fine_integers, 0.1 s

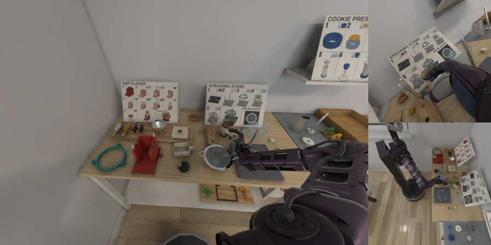R 462 -444 940, 94 24 -26, 24 -97 0, 31, tips 13 17 105, 20 61 105, 6 62 105, -8 34 56, -18 34 49. Base. Head -23 42. Camera 126 -36 1438, 68 -29 -67, -39 -92 0
46230,-44379,93957,-23627,-2913,-18081,3144,1309,1745,10455,1993,6134,10550,551,6164,10496,-843,3361,5566,-1836,3353,4941,0,0,0,-4037,7324

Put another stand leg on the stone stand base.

50722,-42788,93284,-23636,-2867,-18163,3133,1351,1713,10458,2008,6099,10546,549,6171,10493,-844,3364,5579,-1798,3382,4918,3,4,2,-4033,7325
